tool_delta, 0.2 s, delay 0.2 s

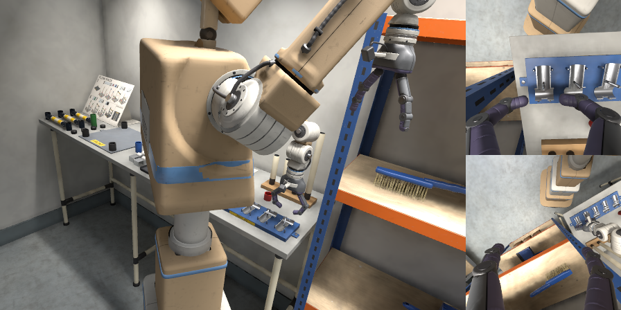R 339 138 640, 0 100 0, -34 0 94, 126, tips 0 -74 146, 0 74 147. L 261 585 907, 0 100 0, -80 0 60, 45, tips 0 31 130, 0 -30 130. Base. Camera 670, 4 39 92, 99 -10 0

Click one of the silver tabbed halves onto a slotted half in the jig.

R500500500 L500501496500500500501t500501502i500498502
